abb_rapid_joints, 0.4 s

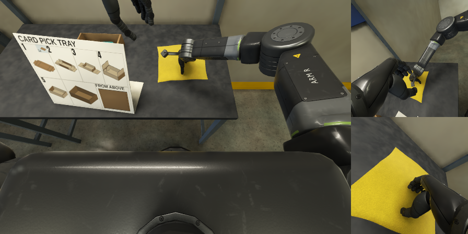R joints 85 12 -115 68 52 -48 79, 608 -34 15, 1 -1 -100, 100 5 1, 61, tips 15 8 124, 21 84 125, 4 84 125, -13 85 121, -28 87 109. L joints 120 59 -98 121 106 -44 19, 403 93 362, 4 -31 -95, -65 71 -26, 44, tips 15 -18 124, 21 -76 126, 4 -76 125, -13 -77 121, -27 -79 110. Torso joints 327. Base. Head 0 66. Camera 60 2 574, 39 0 -92, 0 -100 0
T_ROB_R: MoveAbsJ [84.7,11.5,-114.7,68.0,52.3,-48.0,78.6], vmax, fine, tool0;
T_ROB_R: g_MoveTo 60.8;
T_ROB_R: Set_thumb [14.6,8.3,124.4];
T_ROB_R: Set_index [21.3,84.2,125.3];
T_ROB_R: Set_middle [4.3,84.0,125.3];
T_ROB_R: Set_ring [-12.7,84.6,121.5];
T_ROB_R: Set_little [-27.8,86.7,109.5];
T_ROB_L: MoveAbsJ [120.1,58.6,-98.4,120.7,106.4,-43.6,18.7], vmax, fine, tool0;
T_ROB_L: g_MoveTo 43.7;
T_ROB_L: Set_thumb [14.6,-17.7,124.4];
T_ROB_L: Set_index [20.9,-76.2,125.7];
T_ROB_L: Set_middle [3.9,-76.4,125.1];
T_ROB_L: Set_ring [-12.9,-76.8,121.3];
T_ROB_L: Set_little [-27.3,-78.6,109.5];
Set_torso [327.1];
Set_base [0.0,0.0,0.0];
Set_head [0.0,66.0];

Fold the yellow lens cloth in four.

T_ROB_R: MoveAbsJ [84.8,11.8,-114.7,68.4,52.3,-48.2,78.6], vmax, fine, tool0;
T_ROB_R: g_MoveTo 60.0;
T_ROB_R: Set_thumb [14.7,9.3,124.4];
T_ROB_R: Set_index [21.3,84.3,125.2];
T_ROB_R: Set_middle [3.3,84.1,125.3];
T_ROB_R: Set_ring [-12.7,84.8,121.5];
T_ROB_R: Set_little [-28.0,87.0,109.4];
T_ROB_L: MoveAbsJ [120.3,58.5,-98.4,120.9,106.2,-43.6,19.1], vmax, fine, tool0;
T_ROB_L: g_MoveTo 43.9;
T_ROB_L: Set_thumb [14.7,-17.4,124.4];
T_ROB_L: Set_index [20.8,-76.3,125.7];
T_ROB_L: Set_middle [3.9,-76.5,125.1];
T_ROB_L: Set_ring [-12.8,-76.8,121.3];
T_ROB_L: Set_little [-27.2,-78.8,109.5];
Set_base [-1.9,-3.0,0.0];
